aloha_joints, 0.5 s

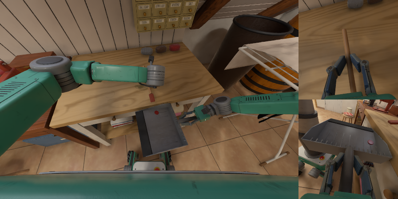R joints 80 56 52 107 -12 -38 54, 334 -185 -27, -22 88 -42, 97 24 0, 22. L joints 77 8 85 97 30 97 104, 567 13 85, 71 18 -67, 25 -97 0, 14. Torso joints 265. Base. Head 0 55. Camera 116 -3 497, 57 0 -82, 0 -100 0
[1.340, 0.144, 1.488, 1.686, 0.520, 1.689, 1.809, 0.12, 1.392, 0.978, 0.912, 1.866, -0.201, -0.666, 0.940, 0.19, 0.265, 0.000, 0.000, 0.000, 0.001, 0.959]

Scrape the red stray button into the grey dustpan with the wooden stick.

[1.352, 0.216, 1.491, 1.752, 0.526, 1.685, 1.802, 0.01, 1.392, 0.995, 0.910, 1.873, -0.201, -0.679, 0.930, 0.00, 0.265, 0.000, 0.000, 0.000, 0.000, 0.959]
